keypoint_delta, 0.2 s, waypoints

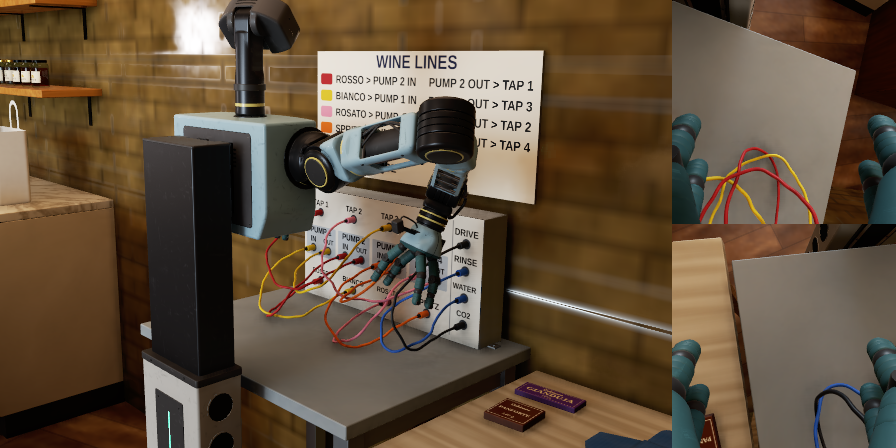R 135 450 1488, -39 91 -15, -56 -11 82, 112, tips 18 -66 131, 19 66 131, -19 66 131, -19 -66 131. L -179 392 1834, -41 90 -15, -80 -28 53, 112, tips 19 66 131, 19 -66 131, -19 -66 131, -19 66 131. Base. Camera 663, 0 21 98, 100 -1 0

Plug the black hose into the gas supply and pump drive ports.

done
